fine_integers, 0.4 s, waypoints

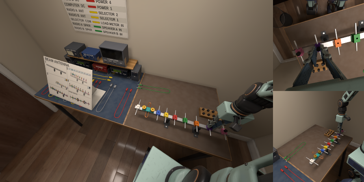R 375 -63 126, 0 0 -100, -26 97 0, 13. Head 33 52. Camera -17 176 675, 52 34 -78, 55 -84 0
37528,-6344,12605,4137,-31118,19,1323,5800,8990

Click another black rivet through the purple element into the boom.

37559,-6304,11231,4169,-31147,17,0,5772,8990
